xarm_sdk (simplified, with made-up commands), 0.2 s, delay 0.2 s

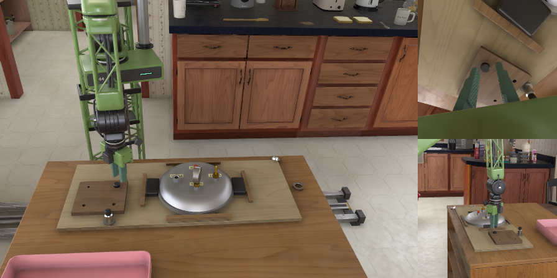R 705 -91 65, 0 0 -100, 88 47 0, 33. Base. Camera 1705 -204 889, -76 34 -55, 38 93 4
arm.set_servo_cartesian([704.8, -91.2, 64.9, 179.9, -0.1, 118.1])
arm.set_gripper_position(269)
base.move(0.0, 0.0, 0.0)

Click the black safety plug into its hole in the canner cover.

arm.set_servo_cartesian([702.6, -103.9, 58.0, 179.9, 0.1, 118.1])
base.move(0.1, -0.1, 0.0)
